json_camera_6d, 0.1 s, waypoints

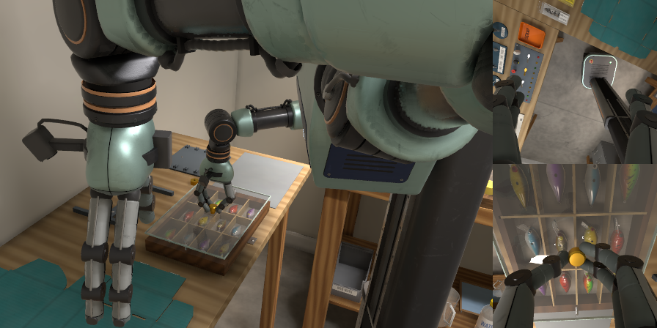R -86 113 1267, -10 87 48, -93 -25 26, 10, tips 0 -14 145, 12 14 146, -12 12 146. L -115 88 470, -6 88 46, 4 -46 89, 126, tips 0 75 145, 12 -74 147, -12 -74 147. Base. Camera 763, 7 -88 -46
{"right": {"position": [-0.086, 0.113, 1.267], "rotation": [-0.352, 0.422, -0.836, -0.931, -0.251, 0.265], "gripper": 0.010, "thumb": [0.000, -0.014, 0.145], "index": [0.012, 0.014, 0.146], "middle": [-0.012, 0.012, 0.146]}, "left": {"position": [-0.115, 0.088, 0.470], "rotation": [-0.997, -0.075, 0.005, 0.039, -0.461, 0.887], "gripper": 0.126, "thumb": [0.000, 0.075, 0.145], "index": [0.012, -0.074, 0.147], "middle": [-0.012, -0.074, 0.147]}, "base": [0.000, 0.000, 0.000]}

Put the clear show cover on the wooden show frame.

{"right": {"position": [-0.086, 0.118, 1.270], "rotation": [-0.360, 0.421, -0.832, -0.928, -0.250, 0.275], "gripper": 0.000, "thumb": [0.000, 0.010, 0.132], "index": [0.012, -0.007, 0.136], "middle": [-0.012, -0.007, 0.138]}, "left": {"position": [-0.115, 0.088, 0.470], "rotation": [-0.997, -0.076, 0.005, 0.039, -0.461, 0.887], "gripper": 0.126, "thumb": [0.000, 0.075, 0.145], "index": [0.012, -0.074, 0.147], "middle": [-0.012, -0.074, 0.147]}, "base": [0.000, -0.001, 0.000]}
